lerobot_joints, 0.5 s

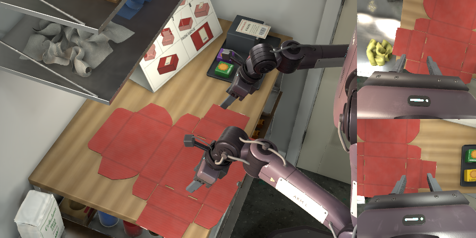R joints -16 19 -18 117 -4 -73 30, 426 -164 976, 42 0 -91, 0 -100 0, 56. L joints -16 14 -22 117 16 -73 10, 428 156 978, 42 0 -91, 0 -100 0, 56. Torso joints 931. Base. Camera 206 915 2135, 22 -62 -76, -94 -33 0
{"right_j1.pos": -16.1, "right_j2.pos": 18.5, "right_j3.pos": -18.4, "right_j4.pos": 117.4, "right_j5.pos": -4.3, "right_j6.pos": -72.7, "right_j7.pos": 29.8, "right_grip.pos": 51, "left_j1.pos": -16.3, "left_j2.pos": 13.9, "left_j3.pos": -21.8, "left_j4.pos": 116.9, "left_j5.pos": 16.2, "left_j6.pos": -73.1, "left_j7.pos": 9.7, "left_grip.pos": 51, "t1.pos": 930.7, "forward.pos": 0.0, "left.pos": 0.0, "turn_left.pos": 0.0}

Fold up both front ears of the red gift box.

{"right_j1.pos": -16.1, "right_j2.pos": 18.5, "right_j3.pos": -18.3, "right_j4.pos": 117.4, "right_j5.pos": -4.4, "right_j6.pos": -72.7, "right_j7.pos": 29.9, "right_grip.pos": 51, "left_j1.pos": -16.2, "left_j2.pos": 13.9, "left_j3.pos": -21.8, "left_j4.pos": 116.9, "left_j5.pos": 16.2, "left_j6.pos": -73.2, "left_j7.pos": 9.6, "left_grip.pos": 51, "t1.pos": 904.8, "forward.pos": 0.0, "left.pos": -0.2, "turn_left.pos": 0.0}
